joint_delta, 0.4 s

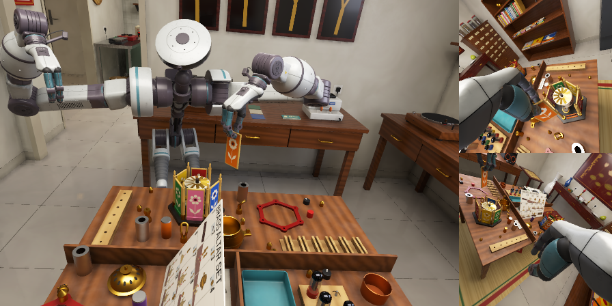R joints 8 80 83 125 108 -102 13, 422 -477 1154, 0 0 -100, 94 34 0, 24, tips 21 35 153, 30 80 155, 6 81 154. L joints 140 55 -77 115 107 -72 1, 644 115 1090, 1 1 -100, -47 88 0, 1, tips 22 -49 153, 31 -71 154, 6 -70 153. Torso joints 273. Base. Camera 1542 -189 1475, -85 28 -44, 27 96 8

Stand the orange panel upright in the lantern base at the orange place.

R499499498502499502500500t501499500i500500500m500500500 L477465517521552510431499t500489497i499506498m500506497 T502 B500500500
